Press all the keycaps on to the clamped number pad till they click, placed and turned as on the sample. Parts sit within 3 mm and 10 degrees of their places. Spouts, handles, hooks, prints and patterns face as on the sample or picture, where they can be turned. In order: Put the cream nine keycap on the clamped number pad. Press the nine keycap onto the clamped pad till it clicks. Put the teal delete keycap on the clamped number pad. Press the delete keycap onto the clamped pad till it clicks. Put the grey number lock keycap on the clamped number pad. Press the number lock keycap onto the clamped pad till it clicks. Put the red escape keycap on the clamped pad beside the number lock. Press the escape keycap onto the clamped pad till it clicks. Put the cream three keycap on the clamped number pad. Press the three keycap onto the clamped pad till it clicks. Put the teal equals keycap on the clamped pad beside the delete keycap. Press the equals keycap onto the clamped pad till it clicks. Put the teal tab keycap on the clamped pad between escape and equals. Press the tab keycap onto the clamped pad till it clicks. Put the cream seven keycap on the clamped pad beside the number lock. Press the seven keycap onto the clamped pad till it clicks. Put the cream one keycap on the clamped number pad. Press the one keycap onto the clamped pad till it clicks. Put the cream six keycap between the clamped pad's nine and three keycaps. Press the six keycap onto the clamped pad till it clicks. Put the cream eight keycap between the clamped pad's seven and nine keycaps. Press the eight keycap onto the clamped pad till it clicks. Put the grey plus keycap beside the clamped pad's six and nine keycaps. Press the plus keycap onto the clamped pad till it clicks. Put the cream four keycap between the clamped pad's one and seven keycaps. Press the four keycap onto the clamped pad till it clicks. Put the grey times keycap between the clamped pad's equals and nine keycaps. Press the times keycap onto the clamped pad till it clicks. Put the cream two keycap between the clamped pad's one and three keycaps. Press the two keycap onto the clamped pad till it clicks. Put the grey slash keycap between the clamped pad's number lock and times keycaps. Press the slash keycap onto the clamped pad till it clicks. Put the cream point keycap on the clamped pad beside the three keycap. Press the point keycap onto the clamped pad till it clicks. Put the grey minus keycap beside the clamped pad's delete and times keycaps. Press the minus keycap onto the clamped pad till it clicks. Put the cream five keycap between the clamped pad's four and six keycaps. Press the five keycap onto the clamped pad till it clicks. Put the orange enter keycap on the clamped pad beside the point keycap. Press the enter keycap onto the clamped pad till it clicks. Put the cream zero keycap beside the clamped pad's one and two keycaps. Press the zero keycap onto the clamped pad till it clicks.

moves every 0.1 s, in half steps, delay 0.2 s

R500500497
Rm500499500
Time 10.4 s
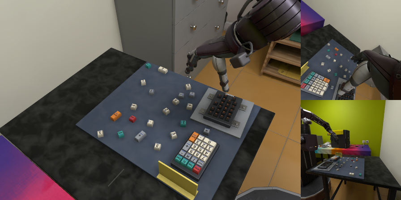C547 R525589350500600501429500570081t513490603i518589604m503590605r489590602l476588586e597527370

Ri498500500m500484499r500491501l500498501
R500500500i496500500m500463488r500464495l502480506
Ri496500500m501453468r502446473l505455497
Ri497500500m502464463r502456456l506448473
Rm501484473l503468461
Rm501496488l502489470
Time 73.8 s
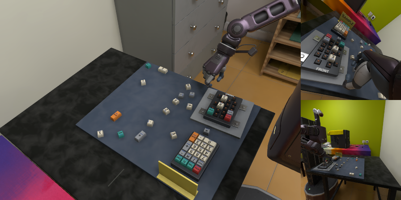C547 R546647408501600500418501442017t514519591i514560592m506537562r492534555l482533550e619569416

R406510572501574502500e428508519
R406510572503570500500e424522514
R405512573503568500500e421528509
R406512575503564500500e414530504
R405512576503560500500e402530499
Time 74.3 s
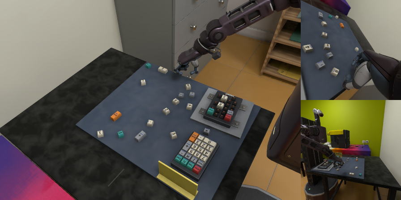C547 R522650427501600499400501507017t514519591i514560591m506537562r492534555l482533550e601571420

R411510571503552500500e400528493
R419510562503542500500e406526485
R430512553503534500500e413526480
R439514549503528500500e416526475
R451514539503522500500e428524473
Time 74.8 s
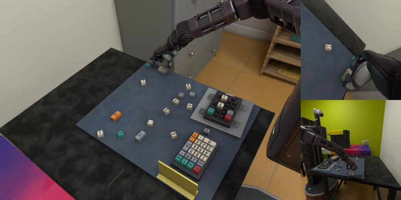C547 R499654445501600499416502554017t514519591i514560591m506537562r492534555l482533550e576578420

R462514530503516500500
R473512521503510500500
R483510511503506500500
R492504503501504502500
hold
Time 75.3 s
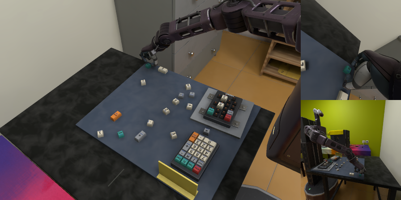C547 R487658455501600499427501568017t514519591i514560591m506537562r492534555l482533550e559585413

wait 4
R502498499
hold
hold
hold
R502506499t500509500i501490500
R503512498502498499500t500510500i501489500
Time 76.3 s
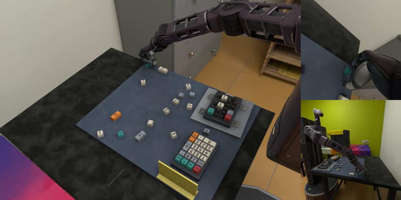C547 R486659456500600499428501569017t514519591i514560591m506537562r492534555l482533550e557586412

R503510498t500509500i501495500
Rt500502500i500499500
Rt500497498i501497498m500500499r500500499l500500499
Rm500500497r500500498l500500498
Rt500498499i501496499r500500497
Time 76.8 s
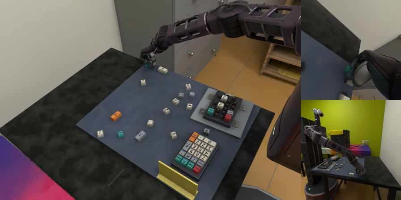C547 R486660456501600500427501569006t514527591i515553592m506537562r492534555l482533550e556587411

Rt500501500i500498500m500500497l500500498
Rl500501498
Ri500498500m500500498r499501499
Rt500502499
Rr500501499
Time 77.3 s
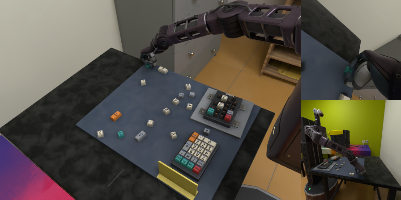C547 R486661456501600500427501569007t514524590i515550591m506537558r492534552l482533547e556587411

R500498497
R502490493500496500500
R509482485500492500500
R522474470500482500500
R534472453500472500500
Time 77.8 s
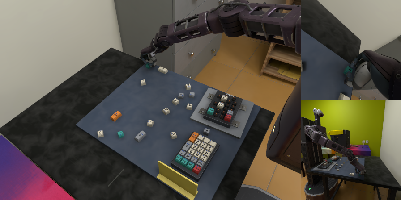C547 R487659455501600500426501567006t514525590i515551592m506537557r492535551l482534546e557586412

R546474433498460501500
R558478416498450501500e591466527
R569480404500440500500e591464522
R573484396500436500500e585468514
R575486395497434500500
